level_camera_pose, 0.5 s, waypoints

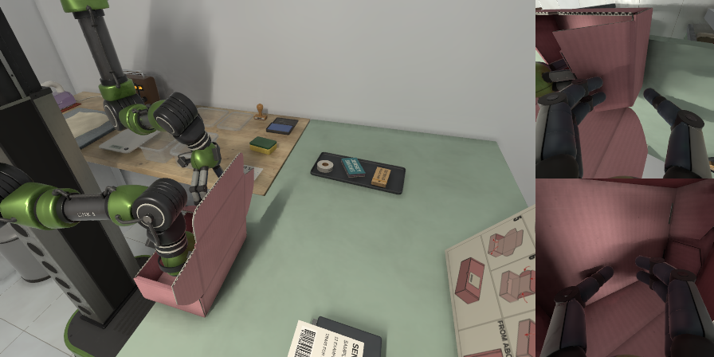R -175 557 431, 21 85 49, 24 -53 82, 30, tips 0 -24 146, 12 23 147, -12 24 147. L -156 478 558, 16 86 -48, 41 38 83, 54, tips 0 35 146, 12 -38 146, -12 -34 147. Base. Camera 588, -3 59 80, 100 4 0
R456639358521585549524447582030t500500500i500500500m500500500 L461620389516586452541538583054t500500500i500500500m500500500 B500500500

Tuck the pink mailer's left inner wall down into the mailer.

R456640358520585549524447581040t500491502m500499500 L459630387530591471533519593051t500497499i500498500m500501499
